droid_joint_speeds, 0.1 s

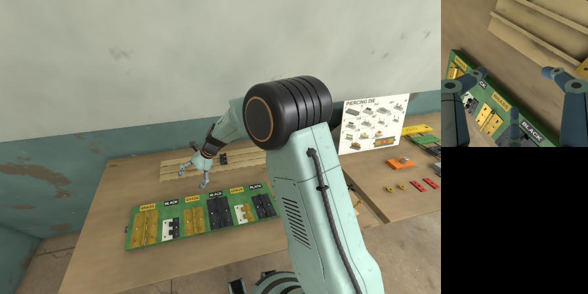R joints -13 33 101 41 40 71, 478 233 927, -1 46 -89, 0 -89 -46, 103, tips 0 -59 146, 51 30 147, -52 30 147. Torso joints 285. Base. Head -12 46. Camera 51 194 1538, 68 -14 -72, -20 -98 0

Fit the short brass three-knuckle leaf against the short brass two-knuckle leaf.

[0.31, 0.44, -0.86, -0.27, 0.48, 0.11, 0.28, 0.000, 0.000, 0.000, 0.000, 0.000, 0.000, 0.000, 0.000, 0.000, 0.000, 0.000, 0.000, 0.00, 0.00, 0.00]
